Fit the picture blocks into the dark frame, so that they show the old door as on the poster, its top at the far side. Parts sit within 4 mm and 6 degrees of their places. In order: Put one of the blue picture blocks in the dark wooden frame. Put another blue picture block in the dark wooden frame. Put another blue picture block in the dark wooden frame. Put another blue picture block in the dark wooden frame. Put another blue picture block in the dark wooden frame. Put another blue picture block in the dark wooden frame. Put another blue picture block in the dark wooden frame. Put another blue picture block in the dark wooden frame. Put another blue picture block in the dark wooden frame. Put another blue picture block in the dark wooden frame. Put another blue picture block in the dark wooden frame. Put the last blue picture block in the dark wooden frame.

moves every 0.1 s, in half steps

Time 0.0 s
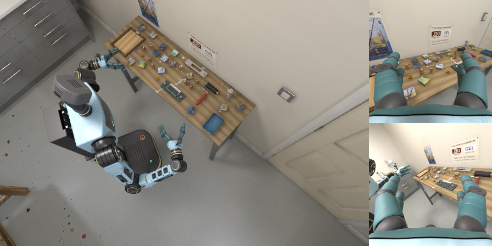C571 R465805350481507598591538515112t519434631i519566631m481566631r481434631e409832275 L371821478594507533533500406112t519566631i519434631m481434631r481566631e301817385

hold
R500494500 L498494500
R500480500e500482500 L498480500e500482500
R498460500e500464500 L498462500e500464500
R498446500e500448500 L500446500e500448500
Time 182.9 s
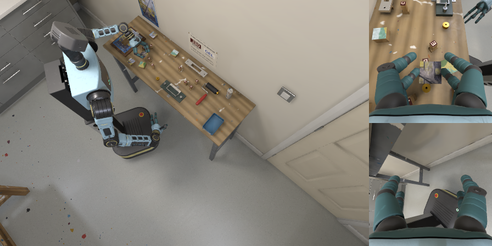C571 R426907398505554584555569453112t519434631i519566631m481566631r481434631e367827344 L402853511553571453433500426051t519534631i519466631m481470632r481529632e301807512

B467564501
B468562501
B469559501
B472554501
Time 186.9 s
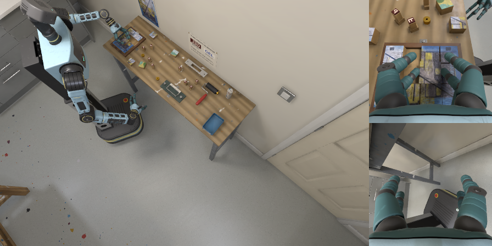C571 R387907435504554584556569453112t519434631i519566631m481566631r481434631e328827381 L364860545552571452432500427051t519534631i519466631m481470632r481529632e264810548

L496506497
hold
L496500497
L496498497
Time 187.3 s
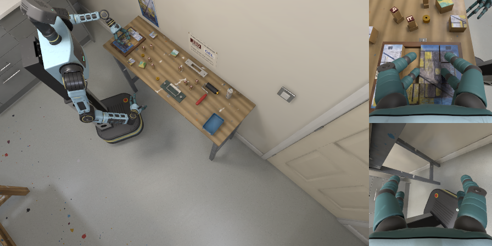C571 R387907435504554584556569453112t519434631i519566631m481566631r481434631e328827381 L363861545552571452432500427051t519534631i519466631m481470632r481529632e264810548

hold
hold
hold
hold
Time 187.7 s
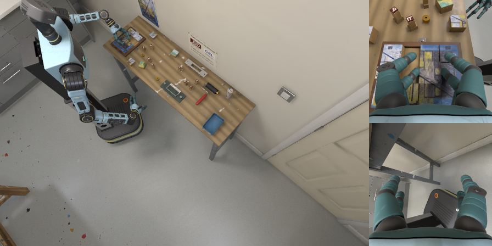C571 R387907435504554584556569453112t519434631i519566631m481566631r481434631e328827381 L363861545552571452432500427051t519534631i519466631m481470632r481529632e263810548

hold
hold
Lm500507499r500493499
L498496498m500501500r500501500
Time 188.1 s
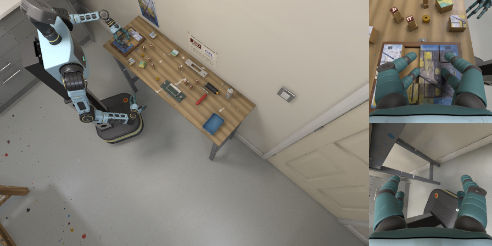C571 R387907435504554584556569453112t519434631i519566631m481566631r481434631e328827381 L363861545552571452432500427051t519534631i519466631m481470632r481529632e263810548

Lt500502500i500498500m500498500r500502500
L500494498t500505500i500495500m500496500r500504500
L500488498t500511500i500489500m500487499r500514499
L500478498t500521500i500479500m500475499r500525499
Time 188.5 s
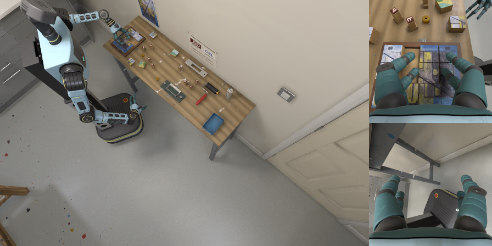C571 R387907435504554584556569453112t519434631i519566631m481566631r481434631e328827381 L363860545552571452432500427060t519538631i519462631m481465632r481534632e263809548

L500454500t500524500i500474500m500471499r500529499
L502436500500498500500t500518500i500481500
L519436506502486502500
L537452509505472505500r500505500
